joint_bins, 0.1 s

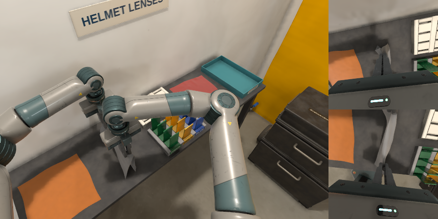R joints 101 21 -84 109 -77 96 -114, 516 -32 120, 0 0 -100, 39 -92 0, 8. L joints 103 15 -92 76 -78 94 -96, 676 37 118, 0 0 -100, 39 -92 0, 2. Torso joints 562. Base. Camera 110 -71 829, 63 -17 -76, -26 -97 1

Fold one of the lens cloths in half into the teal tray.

133 128 129 126 133 129 127 8 131 127 129 125 130 131 127 3 128 128 128 128
